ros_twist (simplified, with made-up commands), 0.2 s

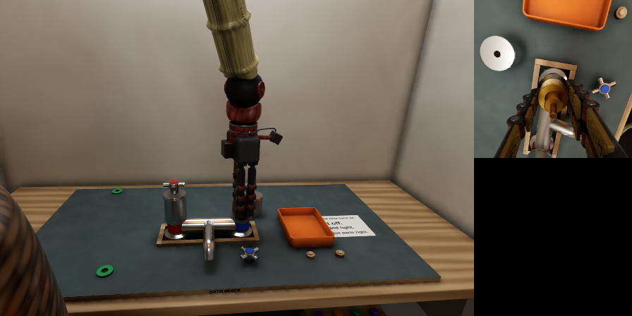R 622 -217 99, 0 0 -100, -90 -44 0, 41. Base. Camera -4 -287 448, 93 12 -34, 14 -99 3

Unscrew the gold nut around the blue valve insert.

twist: {linear: {x: -0.003, y: 0.001, z: 0.001}, angular: {x: 0.02, y: 0.03, z: 1.96}}
gripper: {position: 0.053}
cmd_vel: {linear: {x: 0.000, y: 0.000}, angular: {z: 0.00}}
